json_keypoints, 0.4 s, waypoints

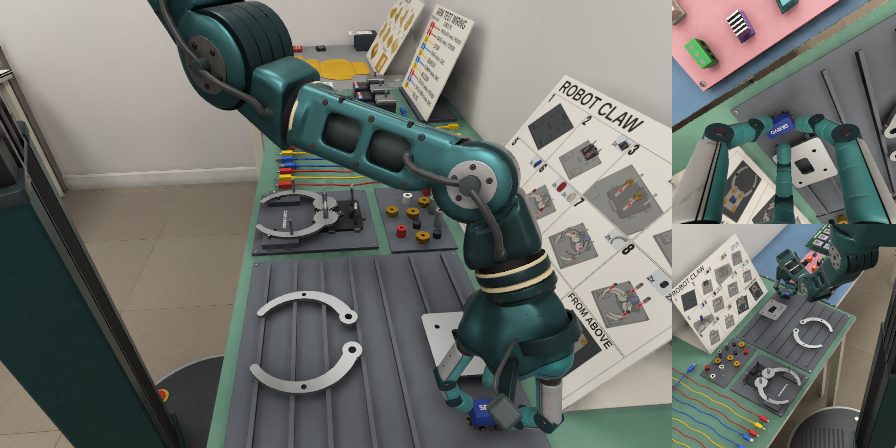R 273 -469 49, 0 0 -100, -2 100 0, 32, tips 0 -24 153, 21 12 153, -21 12 153. Base. Camera 17 -581 446, 43 69 -58, 84 -54 -2
{"arm": {"points": [273.6, -469.6, 168.6, 273.9, -495.5, 48.6, 272.8, -443.3, 48.7], "thumb": [0.0, -24.3, 152.7], "index": [20.9, 12.0, 152.7], "middle": [-21.4, 12.4, 152.8]}, "base": [0.0, 0.0, 0.000]}

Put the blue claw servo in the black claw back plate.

{"arm": {"points": [274.1, -469.5, 151.5, 274.2, -495.7, 31.5, 273.5, -443.3, 31.5], "thumb": [0.0, -24.4, 152.7], "index": [21.2, 12.1, 152.8], "middle": [-21.8, 12.5, 153.0]}}
